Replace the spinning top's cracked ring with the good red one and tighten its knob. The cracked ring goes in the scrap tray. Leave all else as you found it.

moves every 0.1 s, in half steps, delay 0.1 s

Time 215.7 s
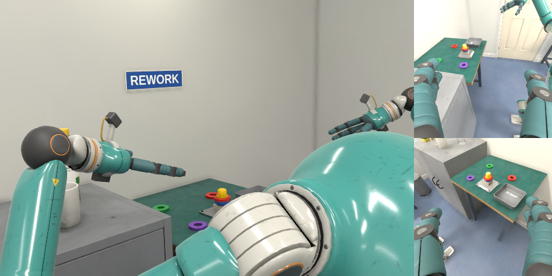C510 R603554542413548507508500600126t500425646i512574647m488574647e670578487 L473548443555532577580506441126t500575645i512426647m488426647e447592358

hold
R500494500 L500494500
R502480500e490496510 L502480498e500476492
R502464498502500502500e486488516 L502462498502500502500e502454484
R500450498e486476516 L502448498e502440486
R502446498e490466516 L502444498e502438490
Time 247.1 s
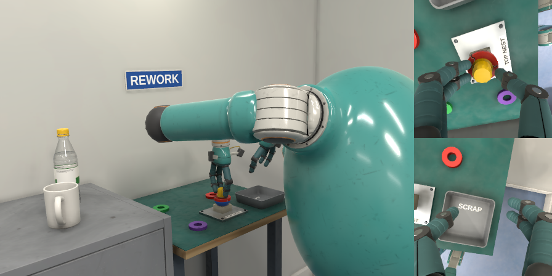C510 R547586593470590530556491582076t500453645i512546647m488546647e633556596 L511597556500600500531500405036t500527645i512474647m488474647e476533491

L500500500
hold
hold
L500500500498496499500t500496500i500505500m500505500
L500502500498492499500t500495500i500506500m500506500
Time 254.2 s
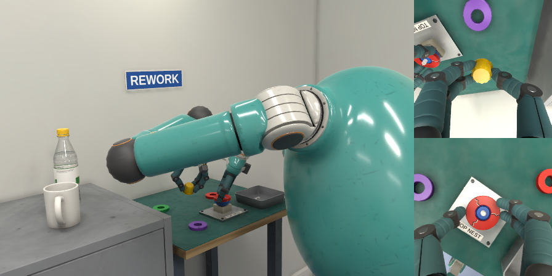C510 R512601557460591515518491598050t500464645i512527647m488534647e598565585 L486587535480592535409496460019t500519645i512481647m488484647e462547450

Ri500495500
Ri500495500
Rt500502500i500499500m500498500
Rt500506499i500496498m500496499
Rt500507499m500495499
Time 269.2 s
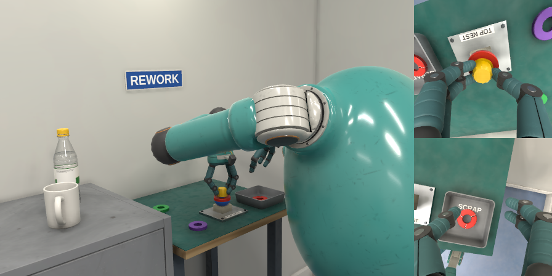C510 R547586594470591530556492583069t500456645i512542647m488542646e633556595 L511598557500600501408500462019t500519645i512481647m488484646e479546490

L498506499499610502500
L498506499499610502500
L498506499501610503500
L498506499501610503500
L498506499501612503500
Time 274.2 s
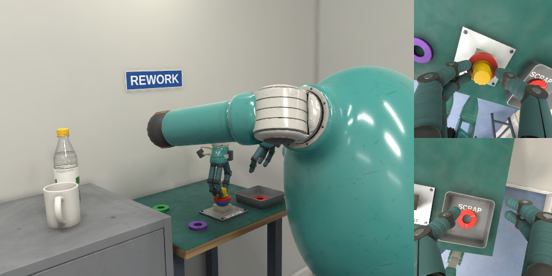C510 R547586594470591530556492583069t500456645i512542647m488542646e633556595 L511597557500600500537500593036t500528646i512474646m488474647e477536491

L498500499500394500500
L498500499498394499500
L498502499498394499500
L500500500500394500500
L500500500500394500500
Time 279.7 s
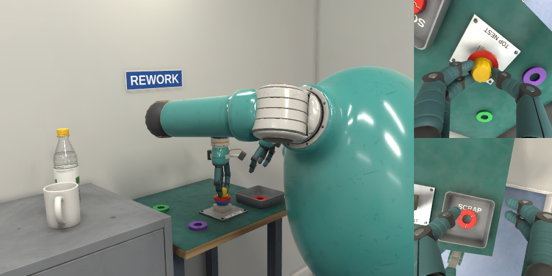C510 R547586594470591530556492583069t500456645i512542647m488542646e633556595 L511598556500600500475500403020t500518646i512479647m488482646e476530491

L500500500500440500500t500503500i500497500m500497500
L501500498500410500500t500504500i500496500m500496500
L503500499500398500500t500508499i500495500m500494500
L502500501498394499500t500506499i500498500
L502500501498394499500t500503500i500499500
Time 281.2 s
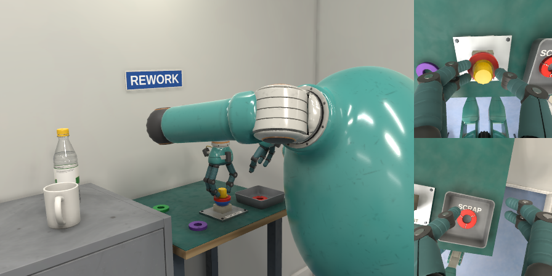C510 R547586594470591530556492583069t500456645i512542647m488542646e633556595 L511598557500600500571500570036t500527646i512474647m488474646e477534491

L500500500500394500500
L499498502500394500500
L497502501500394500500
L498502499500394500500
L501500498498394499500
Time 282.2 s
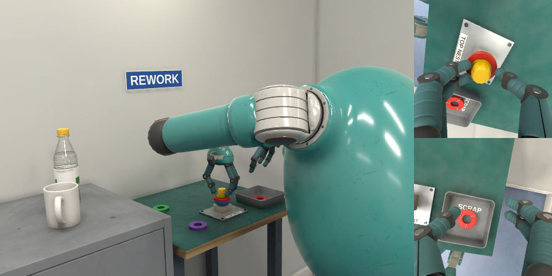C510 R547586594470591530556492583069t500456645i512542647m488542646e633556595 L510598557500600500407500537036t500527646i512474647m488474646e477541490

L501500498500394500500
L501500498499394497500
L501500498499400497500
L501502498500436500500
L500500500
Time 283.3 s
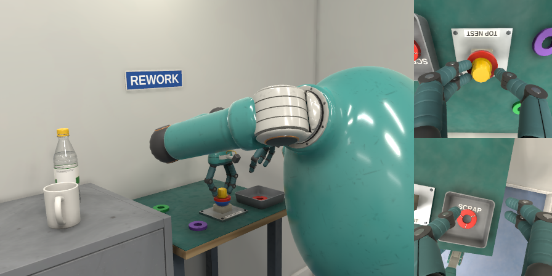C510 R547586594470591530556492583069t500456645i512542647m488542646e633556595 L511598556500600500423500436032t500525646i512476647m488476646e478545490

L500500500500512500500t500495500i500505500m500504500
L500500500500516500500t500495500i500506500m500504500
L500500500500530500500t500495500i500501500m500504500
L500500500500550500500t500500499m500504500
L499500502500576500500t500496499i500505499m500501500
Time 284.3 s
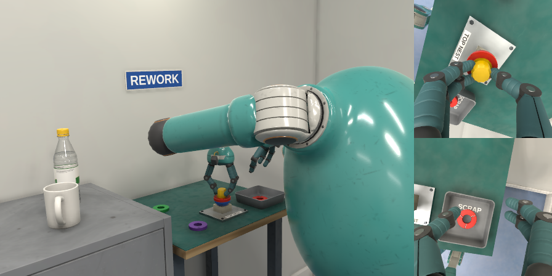C510 R547586594470591530556492583069t500456645i512542647m488542646e633556595 L511598557500600500409500542019t500518645i512480647m488483646e477541490

L499500502500612500500
L500500500502612501500
L502500501502610501500
L502502501500610500500
L502502501500612500500
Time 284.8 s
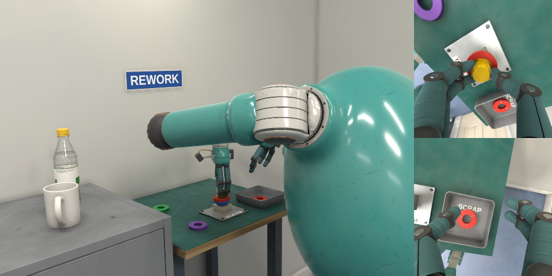C510 R547586594470591530556492583069t500456645i512542647m488542646e633556595 L511598557500600500490500599019t500518645i512481647m488483646e477537491

L500502500502612501500
L500500500502612501500t500487495i500514495m500508497
L501502498500610500500t500485494i500515494m500509497
L501502498500612500500t500484494m500510497
L498500499502612501500
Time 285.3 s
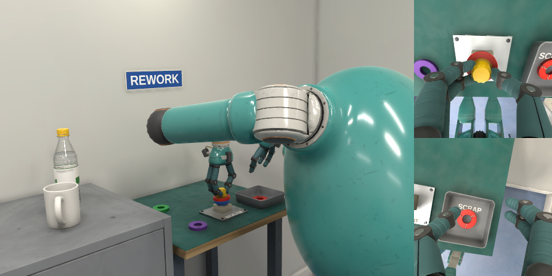C510 R547586594470591530556492583069t500456645i512542647m488542646e633556595 L511598557500600500581500559018t500518645i512481647m488483645e477535491

L498500499502612501500i500516495
L498500499500610500500
L498500499500610500500
L498500499502610501500
L500500500502610501500
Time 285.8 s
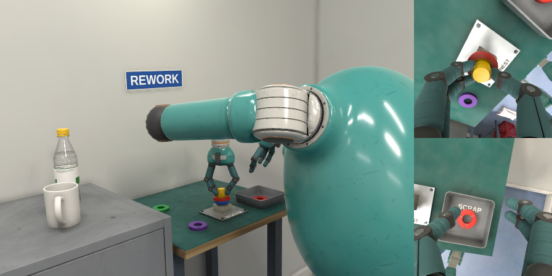C510 R547586594470591530556492583069t500456645i512542647m488542646e633556595 L511598556500600500592500460018t500518645i512481647m488483646e476532491

L500500500502612501500
L497500501500612500500
L497500501500612500500
L499500502502610501500
L499500502502604501500
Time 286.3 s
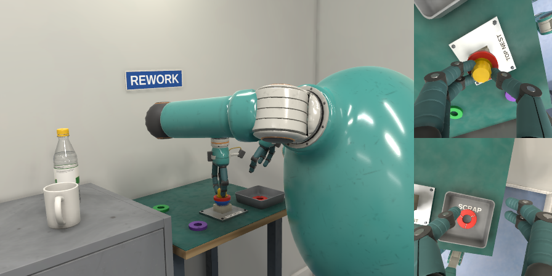C510 R547586594470591530556492583069t500456645i512542647m488542646e633556595 L511598556500600500512500401018t500518645i512481647m488483646e476531491

L500500500500564500500
L500500500500524500500
hold
hold
L500500500500496500500t500488495i500512495m500508497
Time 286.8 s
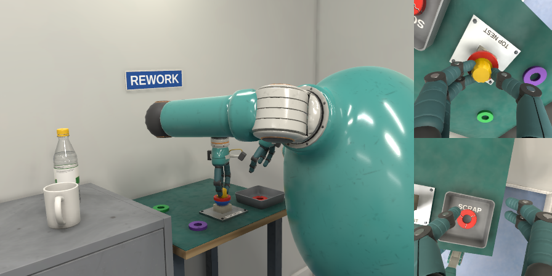C510 R547586594470591530556492583069t500456645i512542647m488542646e633556595 L511598556500600500473500404018t500518645i512481647m488483646e476530491

L500500500500494500500t500496499i500504499m500503499
L500500500500486500500t500501500i500499500m500499500
L500500500500472500500t500502500i500498500m500498500
L502500501500440500500t500503500i500497500m500497500
L503500499500410500500t500503500i500496500m500496500
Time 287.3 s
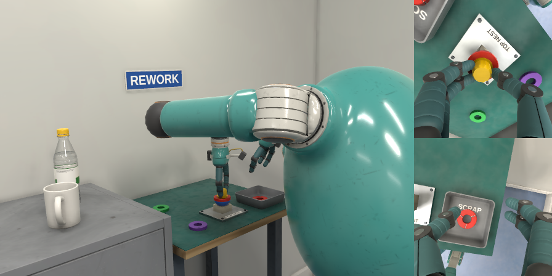C510 R547586594470591530556492583069t500456645i512542647m488542646e633556595 L511598556500600500491500400023t500521645i512479647m488481646e476530491

L503500499500398500500t500506499i500494499m500494500
L503500499500394500500t500505500
L503500502498394499500i500498499m500496500
L502500501498394499500
L501500503500394500500
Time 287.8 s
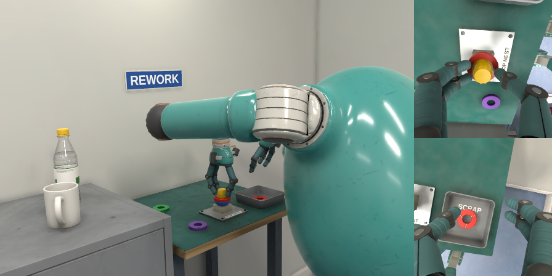C510 R547586594470591530556492583069t500456645i512542647m488542646e633556595 L511598557500600500576500435035t500527645i512474646m488475646e476532491

L501500503500392500500
L501500503500394500500
L499500502500394500500
L499500502500394500500
L499500502498392499500
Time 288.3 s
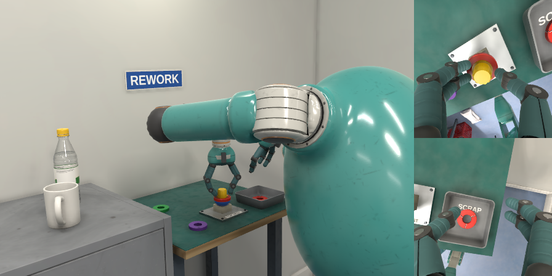C510 R547586594470591530556492583069t500456645i512542647m488542646e633556595 L511598557500600500596500528036t500527645i512474646m488474646e477533492

L499500502498394499500
L499500502500394500500
L499500502500394500500
L498500499500394500500
L498500499500394500500e499516497
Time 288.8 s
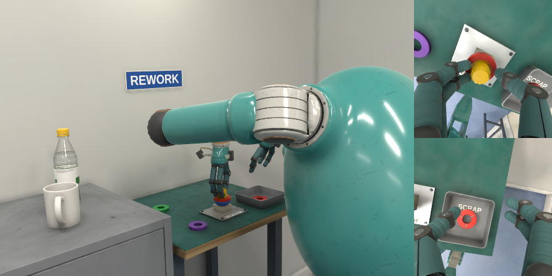C510 R547586594470591530556492583069t500456645i512542647m488542646e633556595 L511598558500600500528500596036t500527645i512474646m488474646e477535492

L497500501500394500500
L497500501498394499500
L498498499498394499500
L499500497500394500500
L498500499500392500500
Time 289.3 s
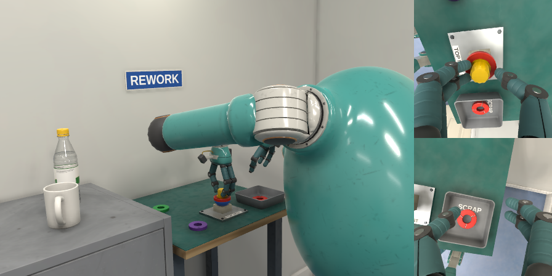C510 R547586594470591530556492583069t500456645i512542647m488542646e633556596 L511598557500600500436500576036t500527645i512474646m488474646e477539491

L497500498500392500500
L499500497500394500500
L499500497498394499500
L499500497498394499500
L501500498500394500500
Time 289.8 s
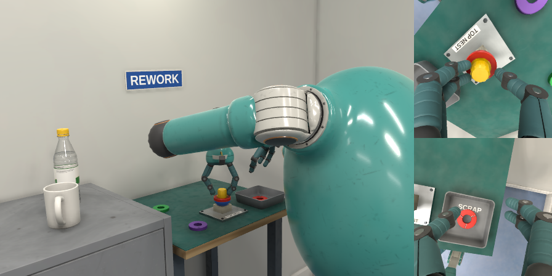C510 R547586594470591530556492583069t500456645i512542647m488542646e633556596 L510598557500600500401500487036t500527645i512474646m488474646e477542490

L503500499500402500500
L501500498500438500500
L501500498500476500500
L500500500
hold
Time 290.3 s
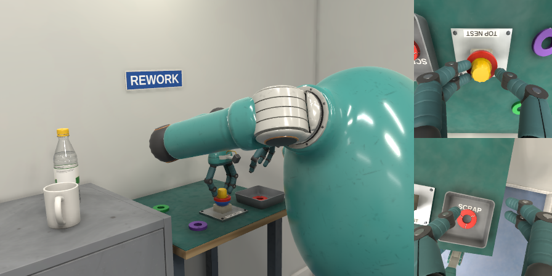C510 R547586594470591530556492583069t500456645i512542647m488542646e633556596 L511598556500600500424500435036t500527645i512474646m488474646e478545490

Lt500496500i500503500m500503500
L500500500500504500500t500495500i500504500m500504500
L500500500500508500500t500495500
L500500500500512500500t500495500i500504500m500504500
L500500500500516500500t500495500i500504500m500504500
L500500500500530500500t500495500i500504500m500504500
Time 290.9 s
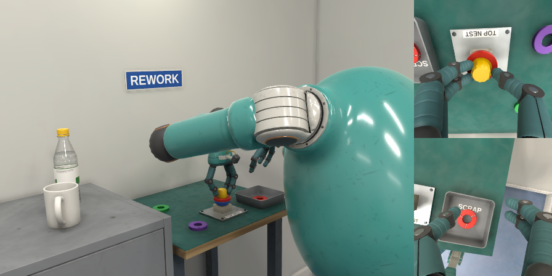C510 R547586594470591530556492583069t500456645i512542647m488542646e633556596 L511598556500600500421500439026t500521645i512478646m488478646e478545490

L499500502500550500500t500500499i500499500m500504500
L499500502500574500500t500496498i500503499m500502499
L499500502500592500500t500486495i500510497m500508497
L499502502500600500500t500482493i500515495m500511496
L499502502502604501500
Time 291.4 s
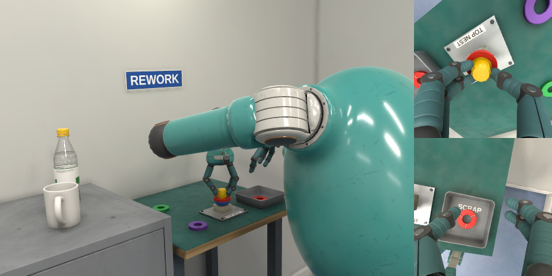C510 R547586594470591530556492583069t500456645i512542647m488542646e633556596 L510598557500600500401500490020t500518645i512478646m488482646e477542490

L499500502502604501500i500515495
L502500501500604500500
L502502501500604500500t500485494
L501502503502604501500
L500502500502602501500t500484493i500516494m500512496
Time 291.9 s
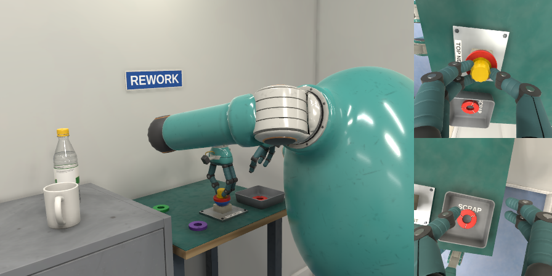C510 R547586594470591530556492583069t500456645i512542647m488542646e633556596 L511598557500600500435500576019t500516645i512479646m488482646e477539491

L500502500500602500500t500482492i500518494m500513496
L500502500500604500500t500480491i500520493m500515495
L500502500502604501500t500479489i500521492m500515494
L500502500502602501500t500479490
L500504500502604501500
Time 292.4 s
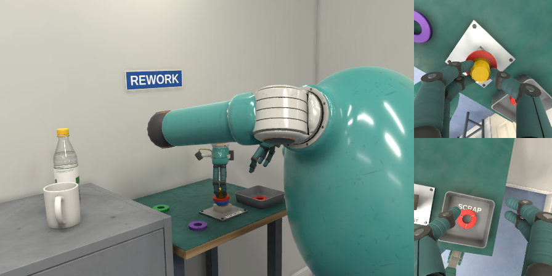C510 R547586594470591530556492583069t500456645i512542647m488542646e633556596 L511598557500600500525500597018t500516645i512479646m488483645e477536491

L500504500502604501500
L500504500502602501500
L500504500502594501500
L500502500500584500500
L500502500500570500500
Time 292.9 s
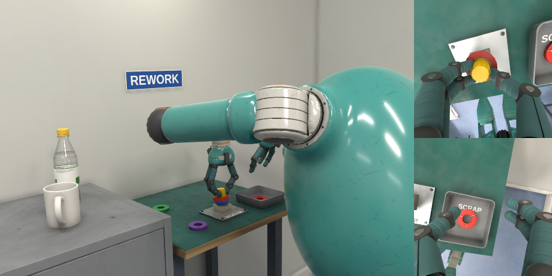C510 R547586594470591530556492583069t500456645i512542647m488542646e633556595 L512598557500600500593500537017t500516644i512479646m488484645e476534491

L501502503502556501500
L501502503502534501500i500522492m500511496
hold
hold
hold
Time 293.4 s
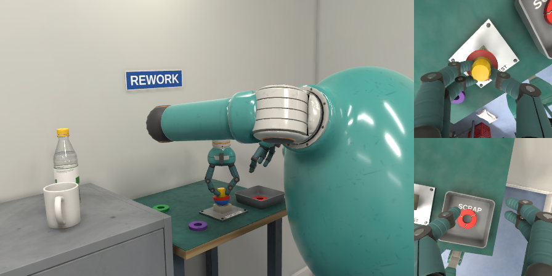C510 R547586594470591530556492583069t500456645i512542647m488542646e633556595 L511598556499600500600501498017t500516644i512478646m488486644e476533492

L501502503501500498500t500486494i500515495m500506498
L501502503501496498500t500497499i500504499m500501500
Lt500501500i500499500m500499500
L501498503500498500500t500502500i500498500m500498500
L501488503500502500500t500503500i500497500m500496500
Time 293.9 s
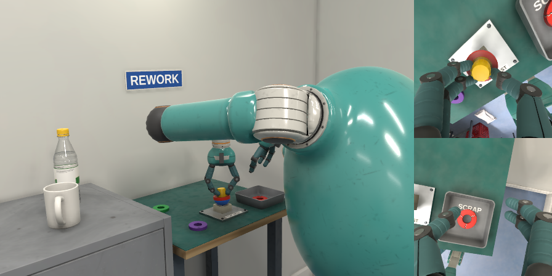C510 R547586594470591530556492583069t500456645i512542647m488542646e633556596 L511598556500600500600500500020t500518645i512477647m488485644e476533491

L501472503502506501500t500506500i500495500m500493501
L495448497504504501500t500517500i500487500m500482501
L486432488508496503500t500523501i500480500m500475502
L469434474516484506500i500485500m500480501
L450444460526476508500t500510500i500493500
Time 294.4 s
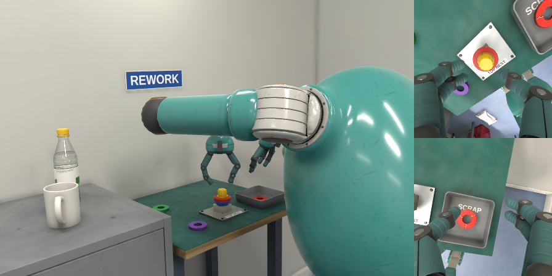C510 R547586594469591530556492583069t500456645i512542647m488542646e633556596 L509586555498600505600502500058t500538646i512461647m488465646e474527489

L440452450532472509500
L441458451533472508500
L453468462526478505500
L467478473518484502500
L482488488509492501500
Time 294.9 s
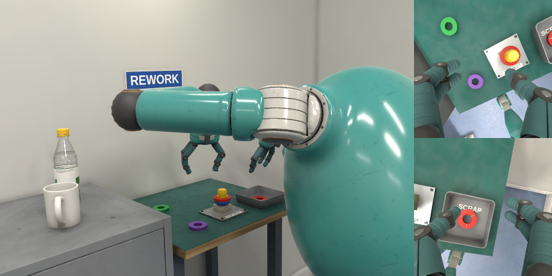C510 R547586594469591530556492583069t500456645i512542647m488542646e633556596 L495574544487595529597506524069t500544646i512457647m488458646e462521467

L493496496
L500500500500500500500
hold
hold
hold
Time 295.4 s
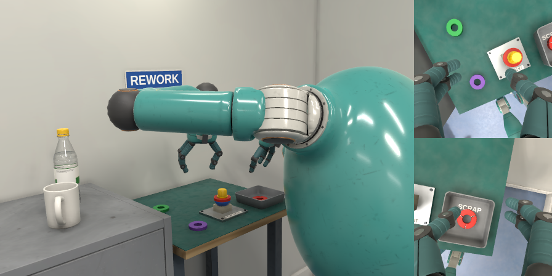C510 R547586594470591530556492583069t500456645i512542647m488542646e633556596 L493573543486594532596505527069t500544646i512457647m488458646e461521463

hold
hold
hold
hold
hold
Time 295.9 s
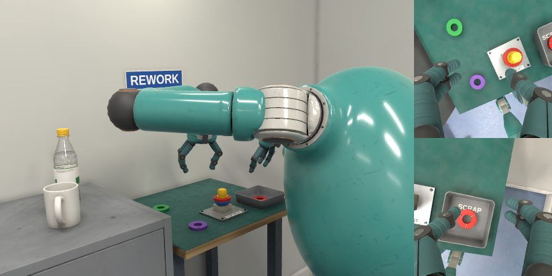C510 R547586594470591530556492583069t500456645i512542647m488542646e633556596 L493573543486594531596505527069t500544646i512457647m488458646e461521463

done
